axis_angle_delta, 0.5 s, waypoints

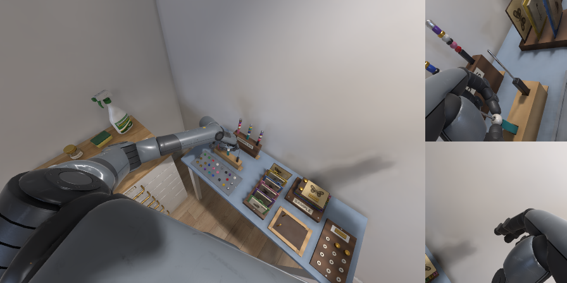R 421 -436 1375, 0 0 -100, 100 0 0, 96, tips 17 -13 122, 29 106 123, 6 107 125, -18 107 121. L 576 116 892, 1 0 -100, -50 87 0, 4, tips 17 -31 108, 25 -58 109, 6 -45 66, -13 -42 58. Base. Head 22 53. Camera 119 28 1572, 56 23 -80, 37 -93 0

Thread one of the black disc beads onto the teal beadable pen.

right position: 0.0 0.0 0.0
left position: 0.0 0.0 0.1; gripper: 1.1; thumb: 0.1 0.4 0.0; index: 0.0 -0.7 0.0; middle: 0.0 0.1 0.7; ring: 0.0 0.1 0.5
base: 0.0 0.0 0.0
head: -0.6 -0.2
